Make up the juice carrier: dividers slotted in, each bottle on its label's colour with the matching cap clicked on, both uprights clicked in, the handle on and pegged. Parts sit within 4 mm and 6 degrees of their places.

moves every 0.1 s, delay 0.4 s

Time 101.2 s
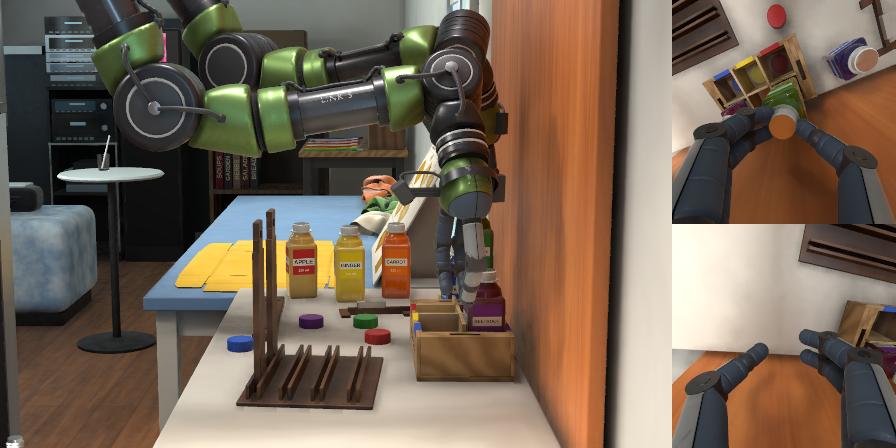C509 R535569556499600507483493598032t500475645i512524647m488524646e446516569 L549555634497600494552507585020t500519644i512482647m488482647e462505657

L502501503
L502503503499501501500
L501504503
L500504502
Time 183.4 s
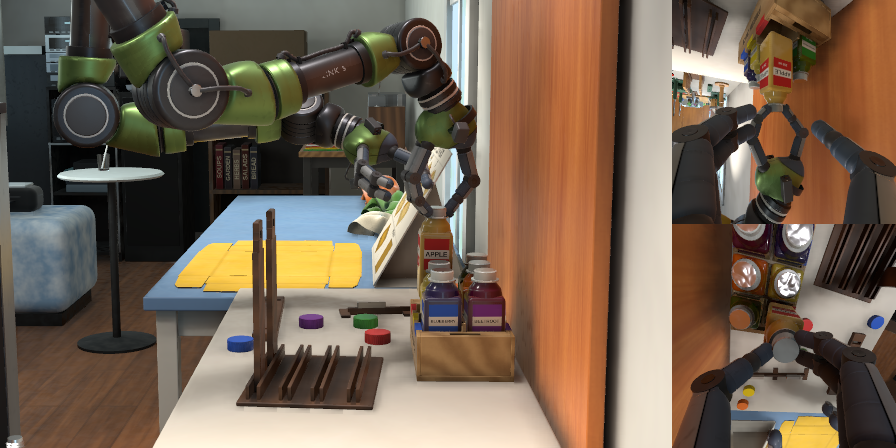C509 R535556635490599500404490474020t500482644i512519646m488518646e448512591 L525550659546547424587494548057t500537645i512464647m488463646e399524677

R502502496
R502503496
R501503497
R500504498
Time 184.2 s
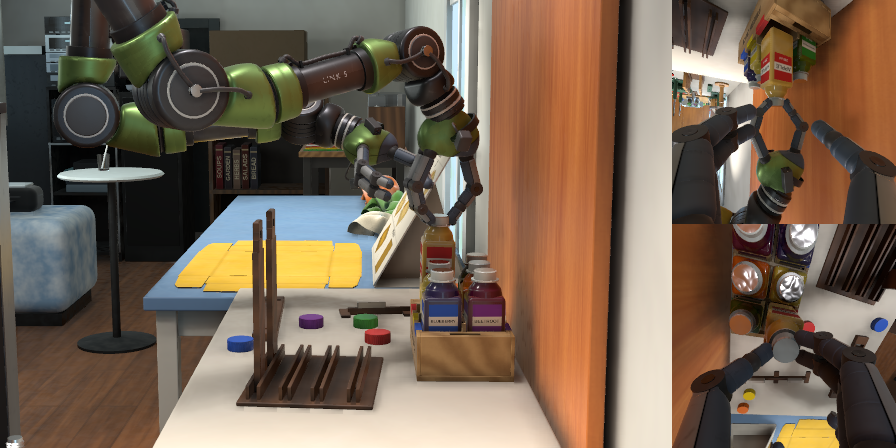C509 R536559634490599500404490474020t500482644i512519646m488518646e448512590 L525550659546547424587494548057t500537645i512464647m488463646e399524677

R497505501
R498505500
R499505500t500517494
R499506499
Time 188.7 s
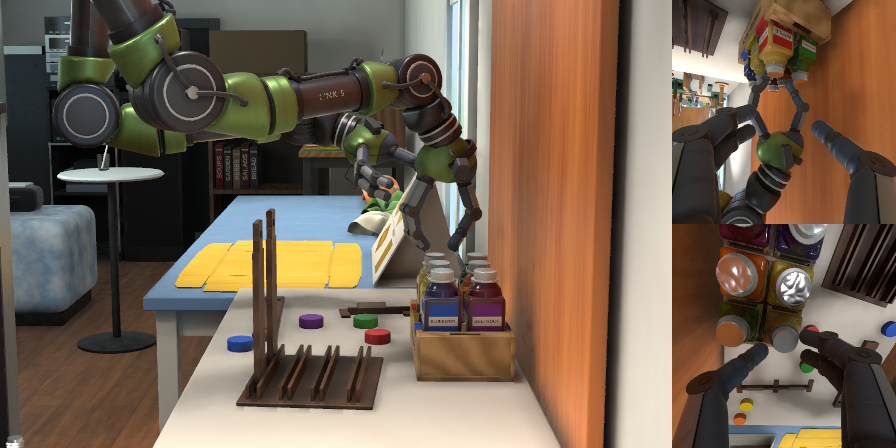C509 R536568635490600500404490474032t500475646i512524647m488524646e447513590 L525551659546547424587494548057t500537645i512464647m488463646e399524677

Re503522501 L499522500e501524500
Re503521501 L499522500e501523500
R499500500e503518501 L499519499e501520500
Re503513501 L499514499e501515500
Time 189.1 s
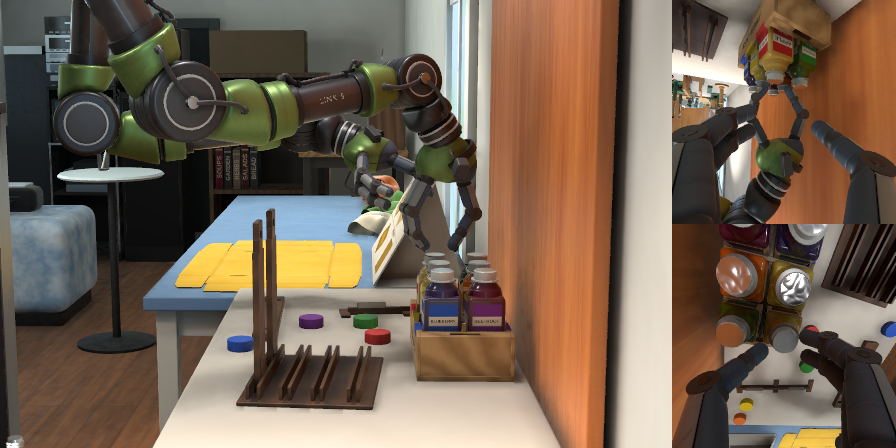C509 R536568635490600500404490474032t500475646i512524647m488524646e448517590 L525555659546547424587494548057t500537645i512464647m488463646e399529677

hold
hold
R499499499
hold
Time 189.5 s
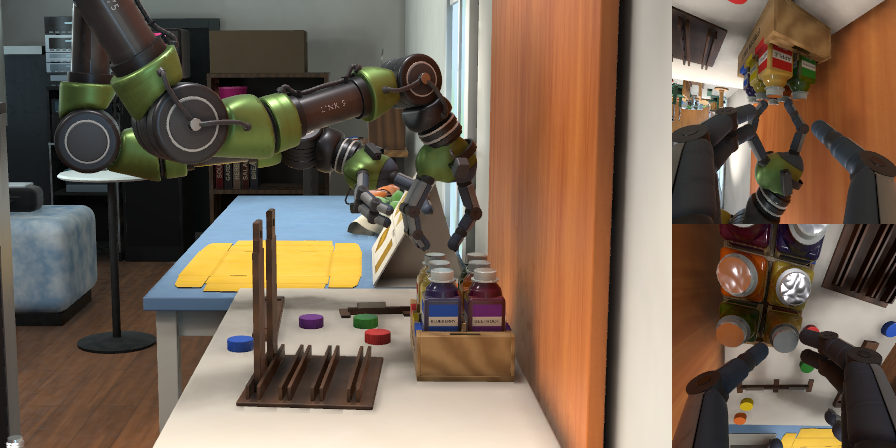C509 R536568635490600500404490474032t500475646i512524647m488524646e448523590 L525562659546547424587494548057t500537645i512464647m488463646e399535677

hold
R497496501501501499500t500492500i500508500m500508500 L497501507503499503500
R494493505t500490500i500510500m500510500 L494502515507498506500
R485495517499500498500 L489503531514497511500
R476501531497500498500 L483503544521495516500
R465511546496501498500 L476500556526493520500
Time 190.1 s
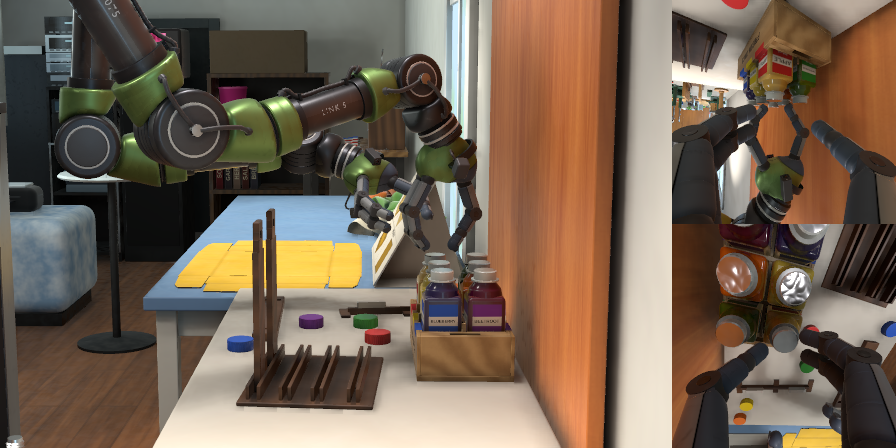C509 R536568635490600500404490474032t500475646i512524647m488525646e448524591 L525563659546547424587494548057t500537645i512464647m488463646e399536677

R458520556497505498500 L469495563529491523500
R455530559499508498500 L461487565531490525500
R455539557500509499500 L453479565531488525500
R459546550501507500500 L447473562530486526500
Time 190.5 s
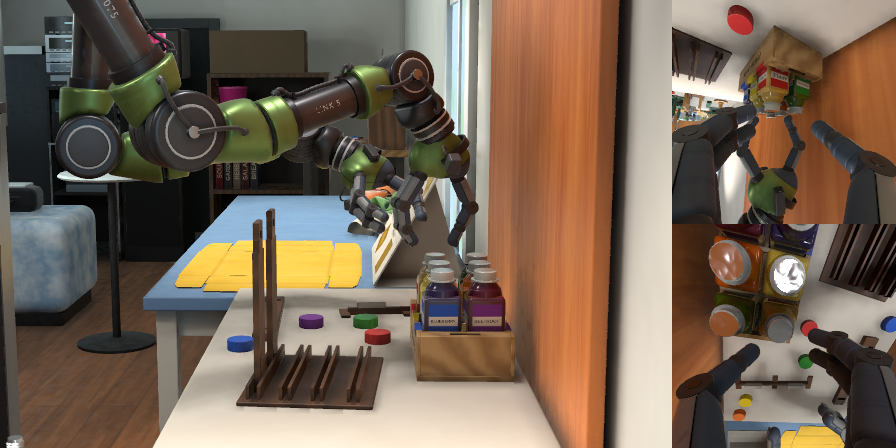C509 R531567640492600499404492474051t500465646i512533647m488534647e445525593 L522564668541562434586496550057t500537645i512464647m488463646e400536676

R466550541502504500500 L443470559529484525500
R475544528 L444474556527482524500
R484534516502499500500 L448481552525482522500
R492520508 L458488541519485518500
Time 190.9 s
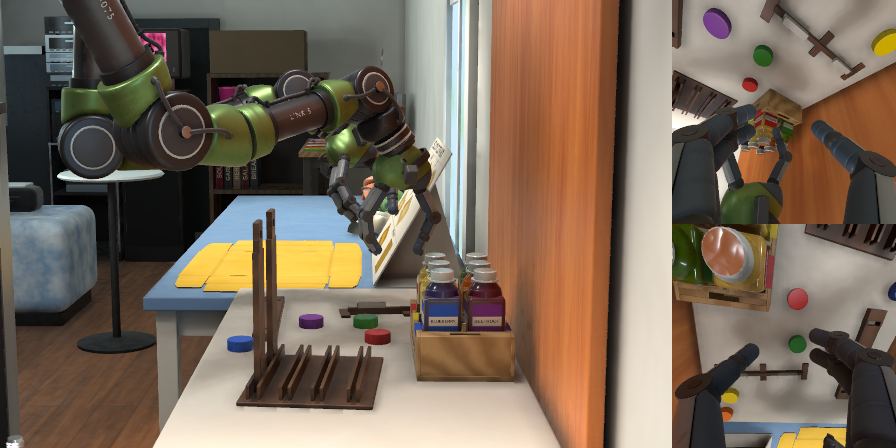C509 R518577658493600497402493482052t500465646i512534647m488534646e440525600 L510561689528588461581500559057t500537645i512464647m488463646e401536676

R496510503 L469492529513488514500
L481495516
hold
L496499502502499502500
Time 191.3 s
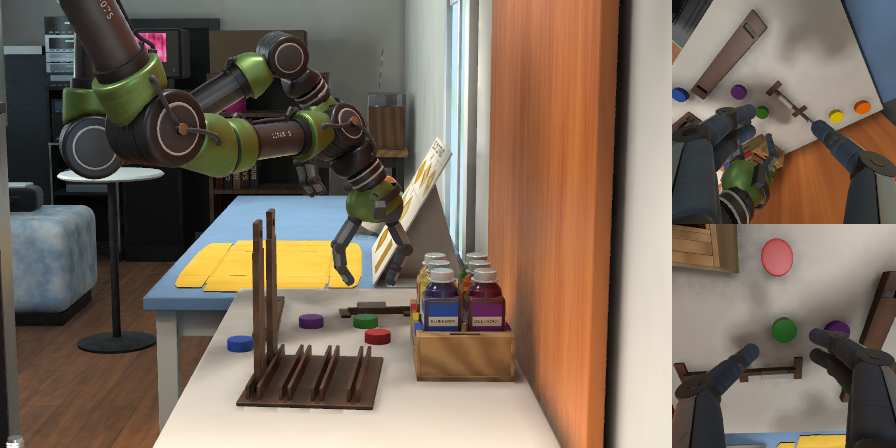C509 R511590667493600498402493484052t500465646i512534647m488534646e438525602 L493555707509599491568500573057t500537645i512464647m488463646e401536676

hold
hold
hold
hold
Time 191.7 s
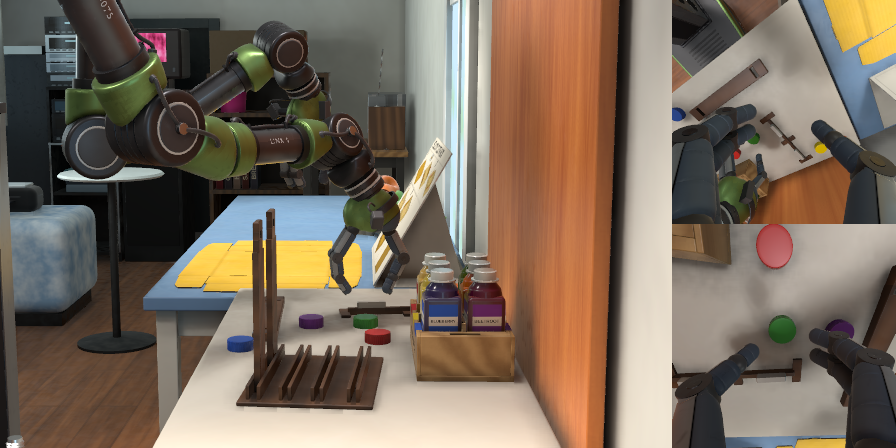C509 R511592668493600499402493483052t500465646i512534647m488534646e438525603 L487553713500600499562500578057t500537645i512464647m488463646e402536677

hold
R499507499
R499515499500500499500
R499521499
R499523499
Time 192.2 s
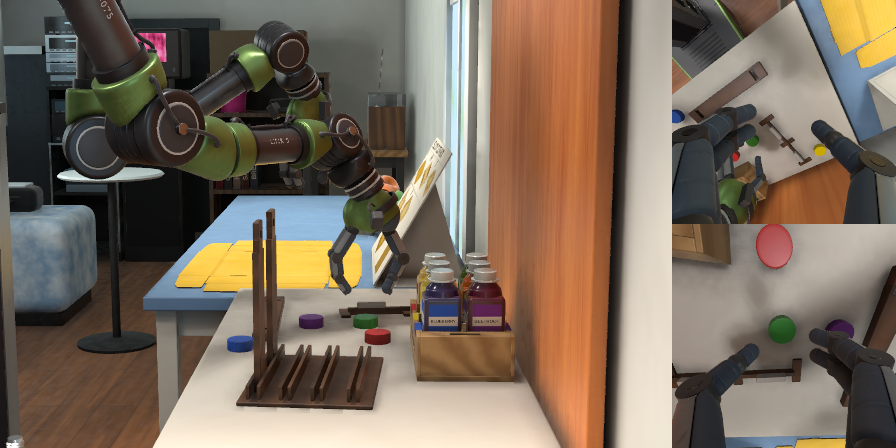C509 R510592668493600499402493483052t500465646i512534647m488534646e438525603 L487553713500600500562500578057t500537645i512464647m488463646e402536677

R499523499
R499522499
R499518499
R499513499
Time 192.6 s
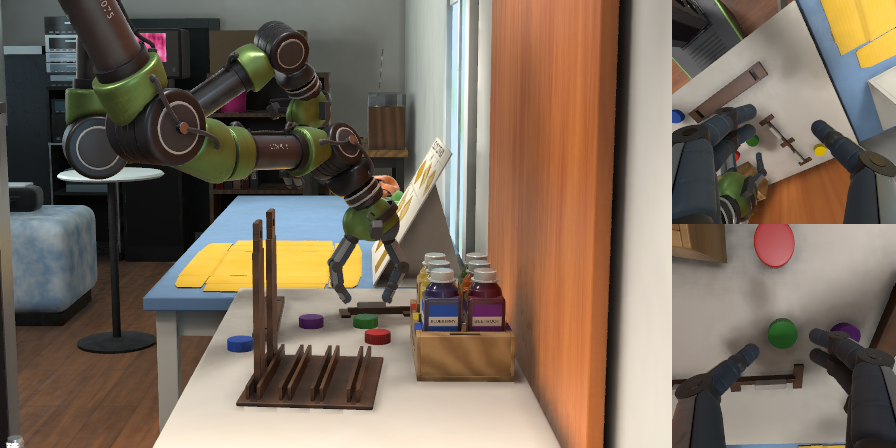C509 R510597668493600499402493483052t500465646i512534647m488534646e439524603 L487553713500600500562500578057t500537645i512464647m488463646e402536677

hold
hold
hold
hold
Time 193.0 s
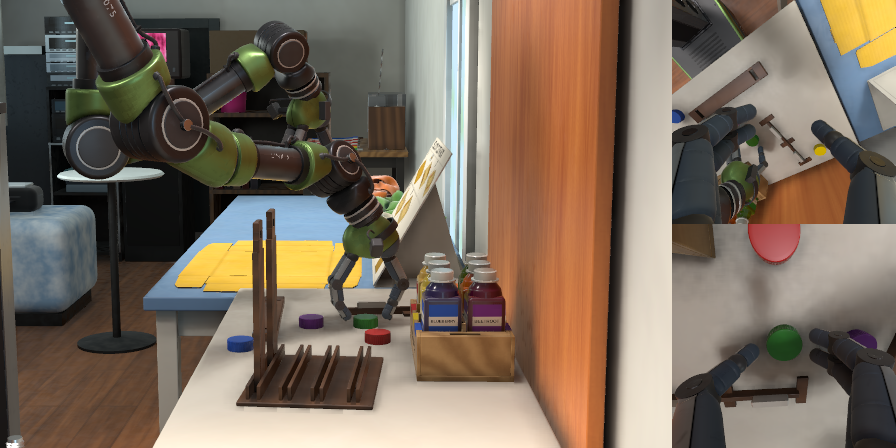C509 R510603668494600499402493483052t500465646i512534647m488534646e440523604 L487553713500600500562500578057t500537645i512464647m488463646e402536677

Rt500505500i500495500m500496500
Rm500495500
Rt500506500i500495500m500495500
Rt500506500i500494500m500495500
Rt500506500i500494500m500495500
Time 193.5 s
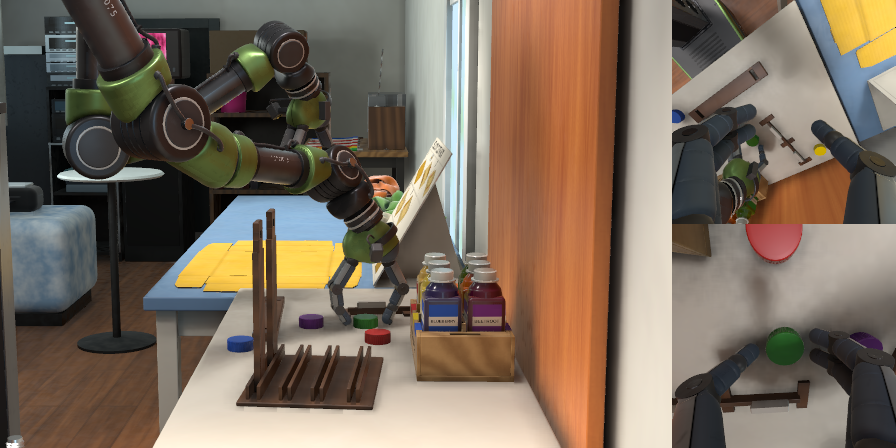C509 R510604668494600499402494483050t500466646i512533647m488534647e440523604 L487553713500600500562500578057t500537645i512464647m488463646e402536677

Rt500506500i500494500m500495500
Rt500506500i500494500m500495500
Rt500500499i500499499m500495500
Rt500506498i500495498m500497499
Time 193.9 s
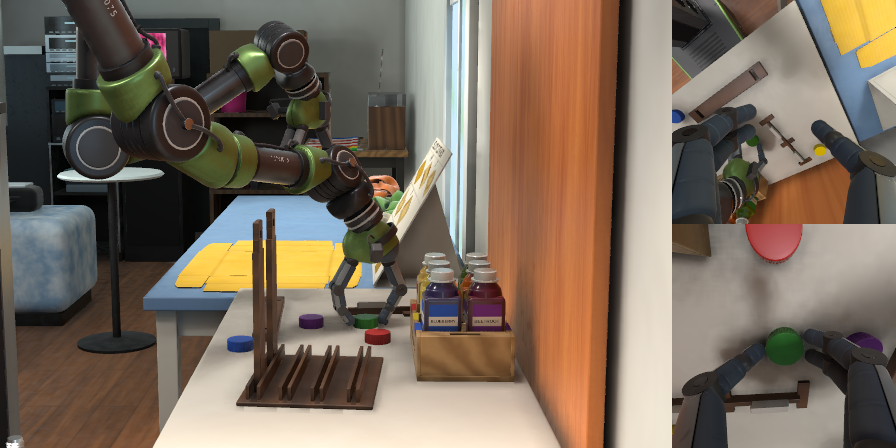C509 R510604668494600499402494483036t500473646i512526647m488528647e440523604 L487553713500600500562500578057t500537645i512464647m488463646e402536677

Rt500514495i500489497m500491498
Rt500521492i500484495m500487495
hold
R499498499500501500500
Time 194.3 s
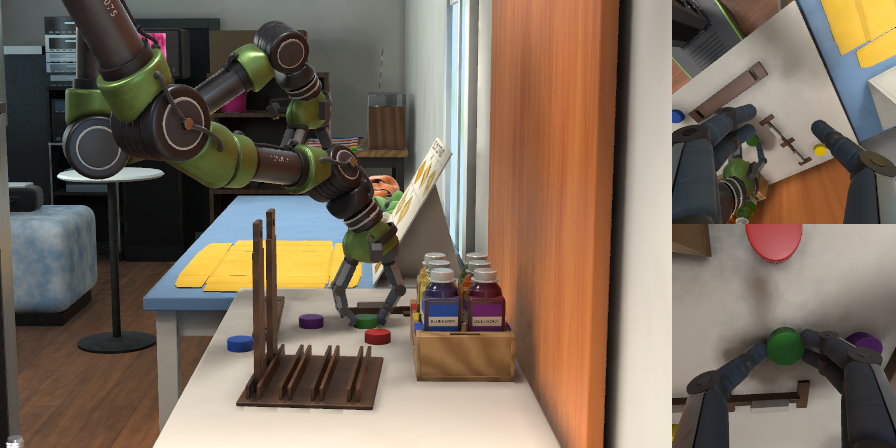C509 R510604668494600499402494483033t500474646i512525647m488524647e440523604 L487553713500600500562500578057t500537645i512464647m488463646e402536677

R500488498500502500500t500517494m500486496
R502476497499506500500
R510457493498514500500
R519442489497524500500
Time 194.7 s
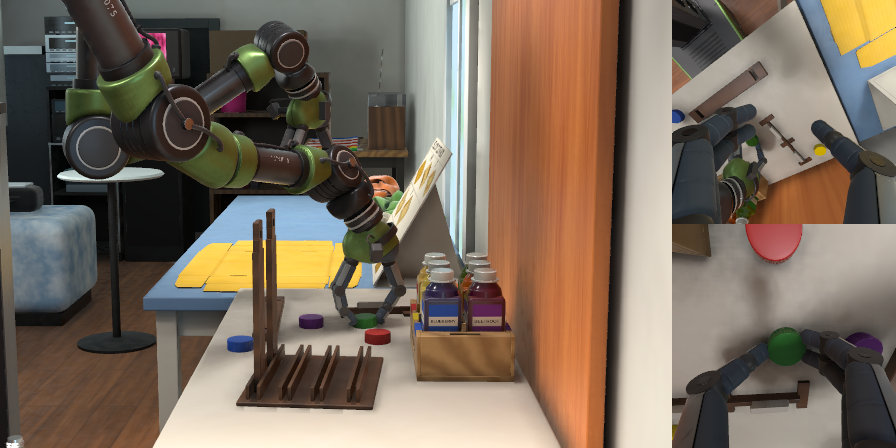C509 R510604668494600499402494483030t500477645i512525647m488525646e440523604 L487553713500600500562500578057t500537645i512464647m488463646e402536677

R533433486497532499500
R543432484498536497500t500519493i500482494m500484495
R552436477499538495500t500520493i500481494m500483495
R556441468499539493500
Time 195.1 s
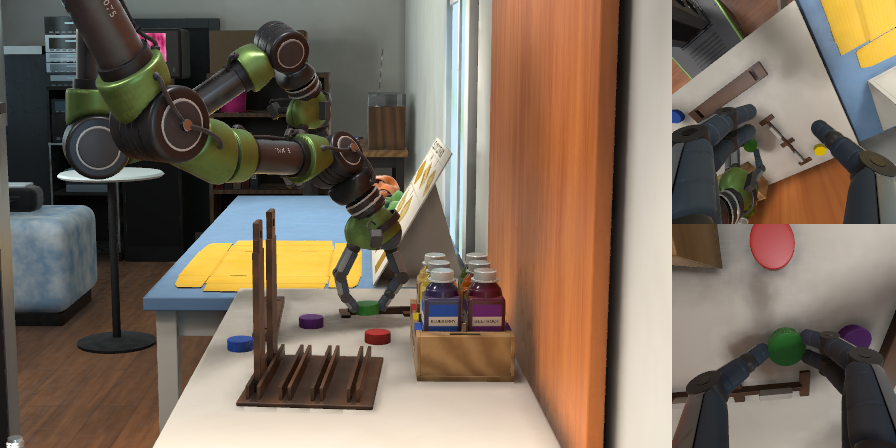C509 R513594666493600498400493495030t500477645i512525647m488525646e440523604 L487553713500600500562500578057t500537645i512464647m488463646e402536677

R554449455497539493500
R550457445496539494500
R544468440494538494500 L498499498
R539480441493538494500
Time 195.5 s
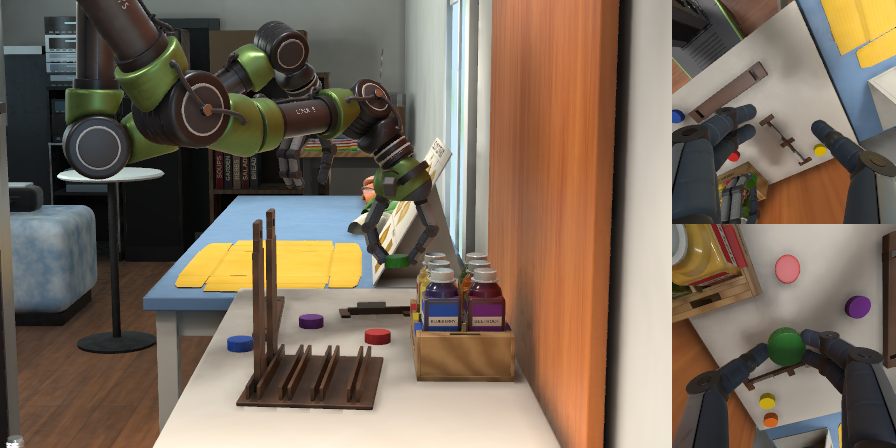C509 R528574660497600499406497533030t500477645i512525647m488524646e449517608 L487554713500600500562500578057t500537645i512464647m488463646e402536677

R531493453493536493500
R522502468494532492500
R513507482496524494500
R505508491497515495500
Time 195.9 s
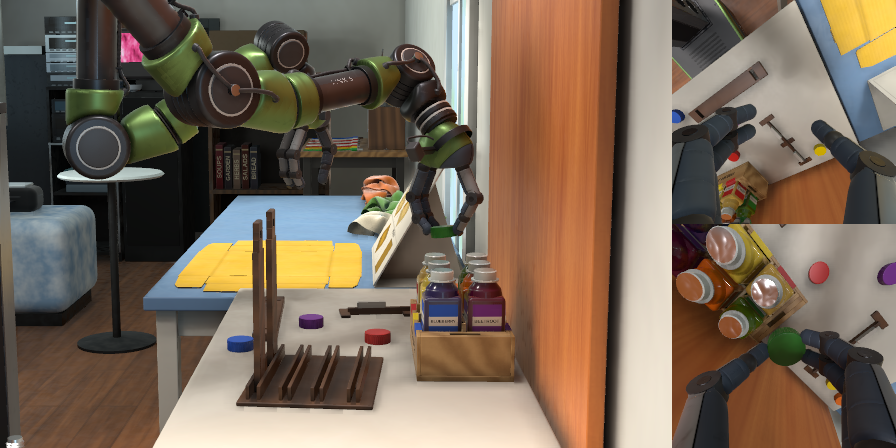C509 R543563644502600494427505568030t500477645i512525647m488524646e459511607 L487553713500600500562500578057t500537645i512464647m488463646e402536677

R501506496499508498500
hold
hold
hold
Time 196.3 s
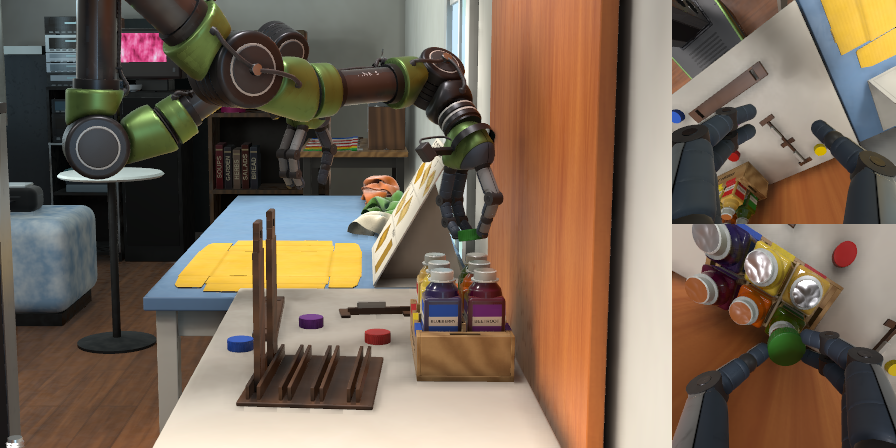C509 R549565636506599488450513586030t500477645i512525647m488524646e465505609 L487554713500600500562500578057t500537645i512464647m488463646e402536677

hold
hold
R500501499500500499500
R501503499
R501505499
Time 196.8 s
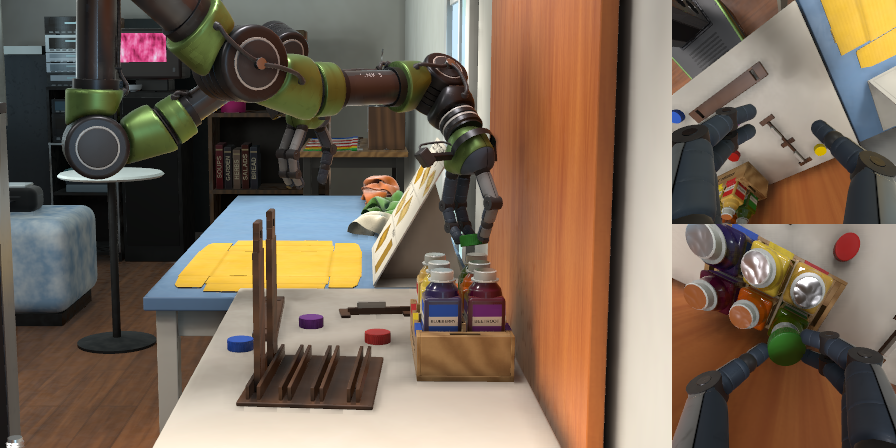C509 R549566635506599488453514587030t500477645i512525647m488524646e466504609 L487554713500600500562500578057t500537645i512464647m488463646e402536677

R501506499
R500507499
R500506499
R499505498
R500503497
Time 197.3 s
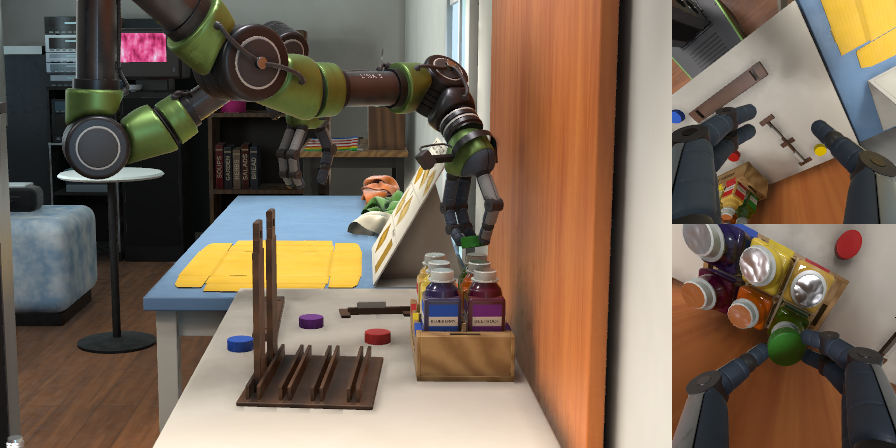C509 R549567635507599487453514587030t500477645i512525647m488524646e466503609 L487553713500600500562500578057t500537645i512464647m488463646e402536677

R500502495
R500501495
R500500495
R501500496501500500500
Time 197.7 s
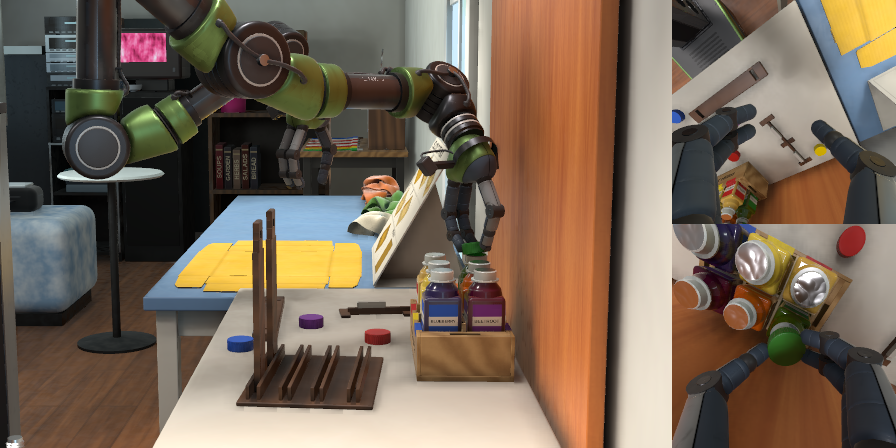C509 R550569635507599487453514587030t500477645i512525647m488524646e467503609 L487554713500600500562500578057t500537645i512464647m488463646e402536677

R502500497503500501500
R501500498505500502500
R500500497506500503500
R498500497507500504500
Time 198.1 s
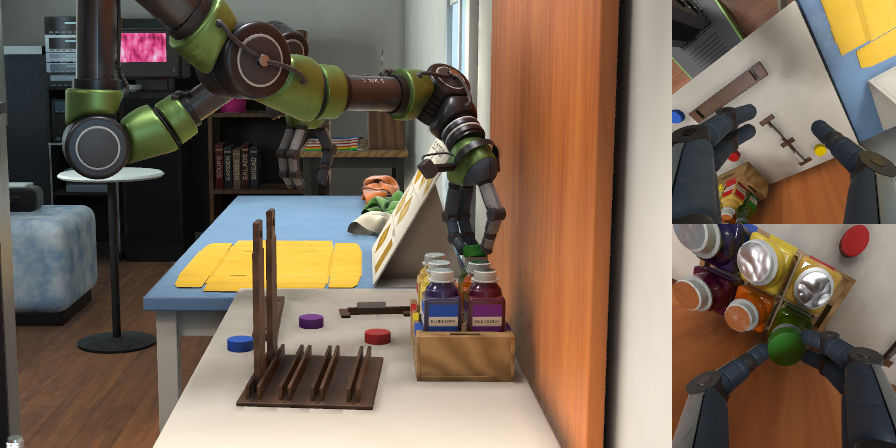C509 R550569634507599487453514587030t500477645i512525647m488524646e467503609 L487553713500600500562500578057t500537645i512464647m488463646e402536677

R498500496508500504500
R498501498509500505500
R499502498509500505500
R500503499508500504500
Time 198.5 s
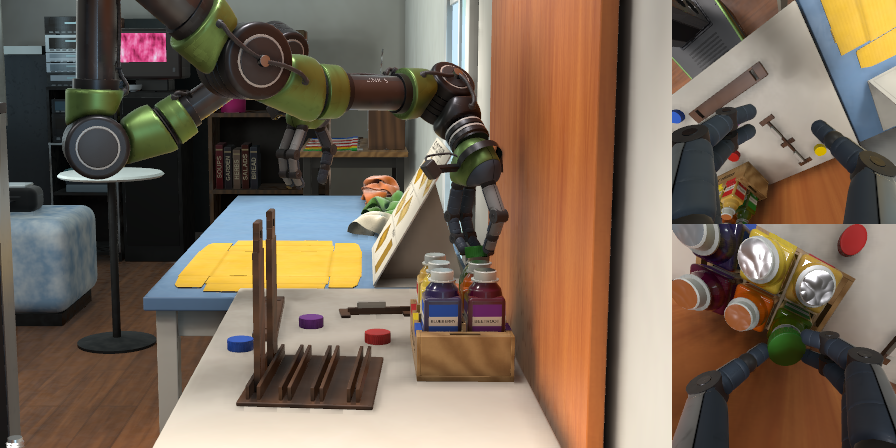C509 R551570634505600492453509588030t500477645i512525647m488524646e467504607 L487554713500600500562500578057t500537645i512464647m488463646e402536677

R500503499506500503500
hold
R499501499
hold
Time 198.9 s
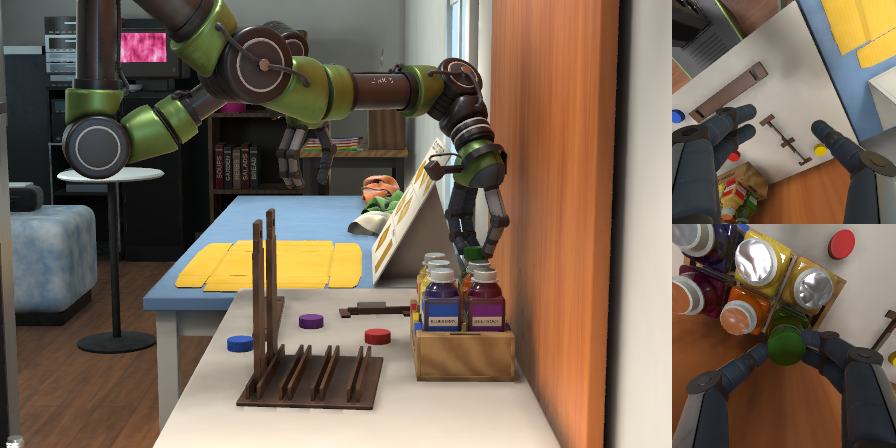C509 R550570634500600501453499588030t500477645i512525647m488524646e468504605 L487553713500600500562500578057t500537645i512464647m488463646e402536677

hold
R499500499t500525490i500475491m500478492
R499502499t500528488i500473490m500476491
R499504499t500527489i500474490
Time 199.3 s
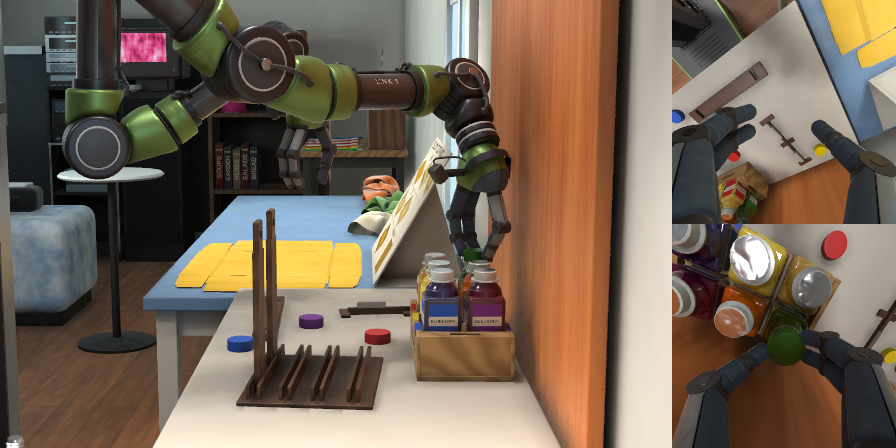C509 R550571634497600505453494588030t500477645i512525647m488524646e469504604 L487554713500600500562500578057t500537645i512464647m488463646e402536677

R499506499t500521492i500479492m500481493
R499507499501500500500t500523491i500478492m500481493
R498509498t500526489i500476491m500479492
R498510498t500529487i500474490m500477491
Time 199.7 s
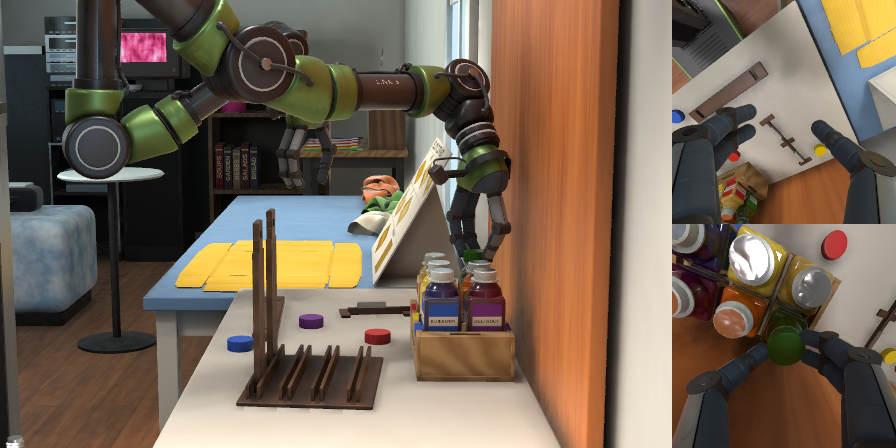C509 R550572634498600505453494588029t500478645i512524647m488524646e469504604 L487553713500600500562500578057t500537645i512464647m488463646e402536677

R498512498
R500500499500500500500
R499499499t500530486i500475491m500478492
R499499499
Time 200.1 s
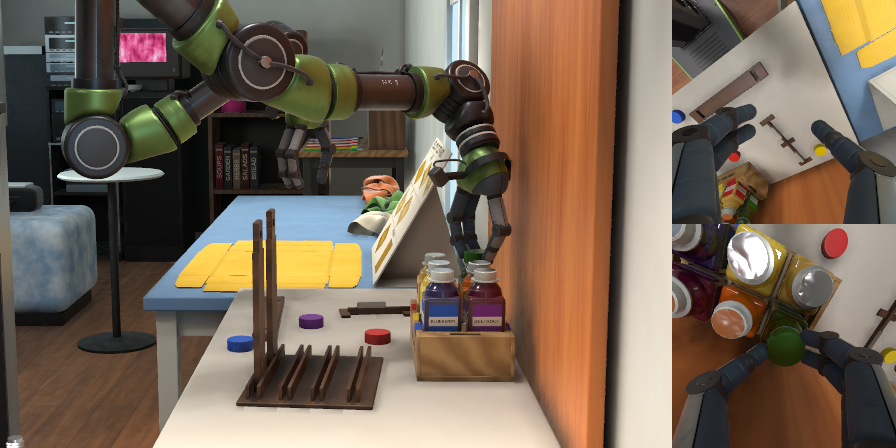C509 R551572634498600506453494588029t500477644i512524646m488523645e469504604 L487553713500600500562500578057t500537645i512464647m488463646e402536677

hold
hold
hold
hold
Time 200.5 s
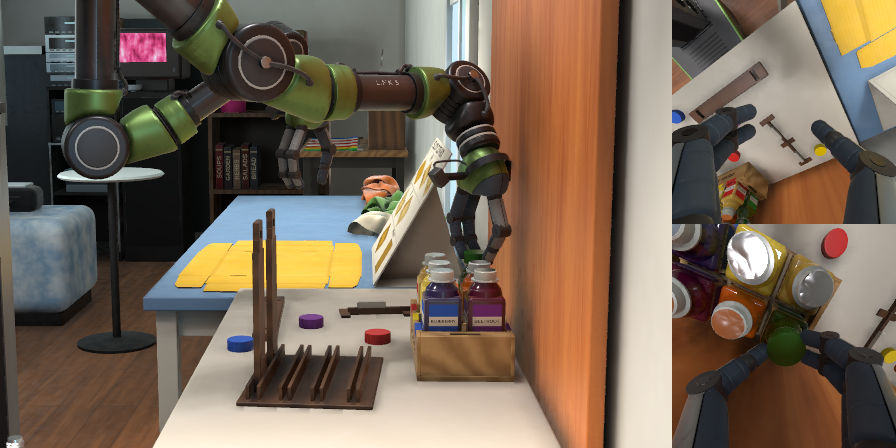C509 R551572634497600506453493588029t500478644i512524646m488523645e469504604 L487554713500600500562500578057t500537645i512464647m488463646e402537677

R498498499
R498496499499500501500
R498495499
Rt500528487i500476492m500479493
Rm500478493
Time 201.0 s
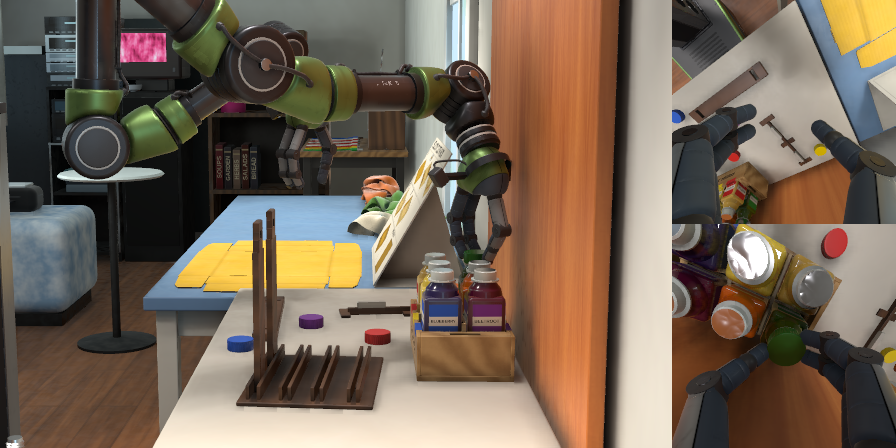C509 R551572634498600506453493588029t500478644i512524646m488523645e469504604 L487553713500600500562500578057t500537645i512464647m488463646e402536677

R499497499500500499500t500530486i500474491m500477492
hold
R499498498
hold
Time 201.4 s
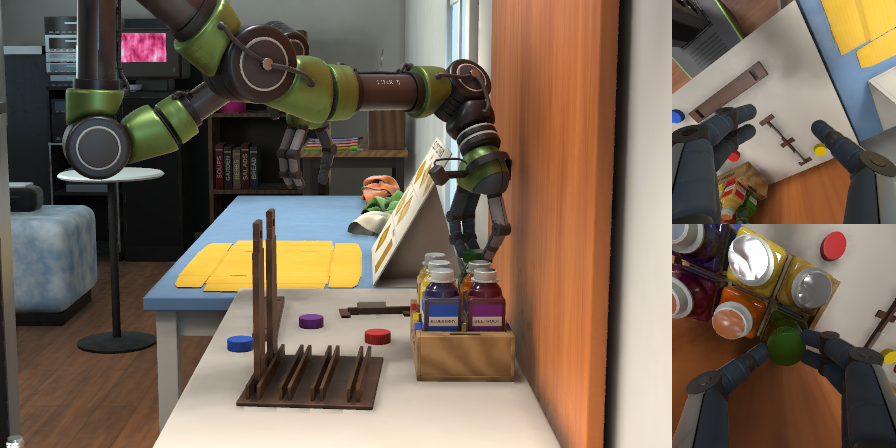C509 R550572634496600506453493588029t500478644i512525646m488524646e469504604 L487554713500600500562500578057t500537645i512464647m488463646e402536677

hold
hold
Rt500523490i500480493m500482494 L509507501500498496500t500498500i500502500m500503500
R499499499t500508498i500493499m500494499 L522516504500496492500t500495500i500504500
Rt500499500i500501500m500501500 L542526508500492491500t500498500i500502500
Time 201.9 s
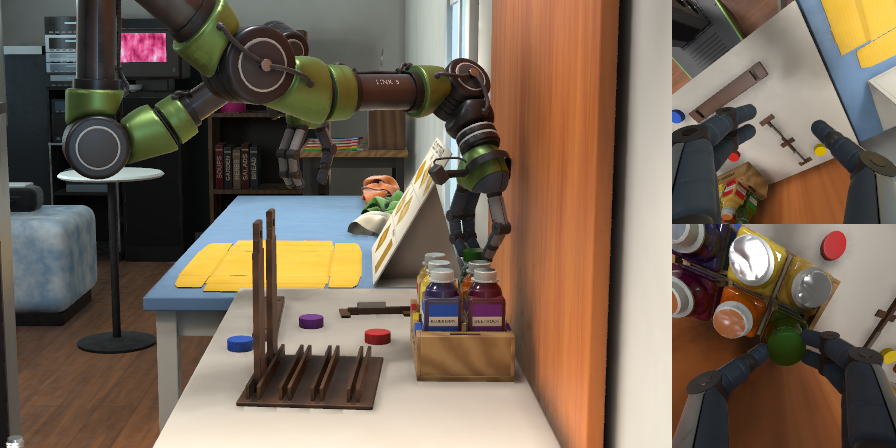C509 R550571634497600506453493588029t500478644i512525646m488524646e469504604 L487554713500600500562500578057t500537645i512464647m488463646e402536677

R499497499t500498500i500502500m500502500 L559532513499489493500t500495500i500504500m500504500
R499488499t500497500i500503500m500503500 L573533516497487497500t500501500i500499500m500501500
R498476497 L581532518495486501500i500499500
R494465489498499502500 L585530519494487504500i500499500
R487458477496498503500t500498500 L586530519494488506500
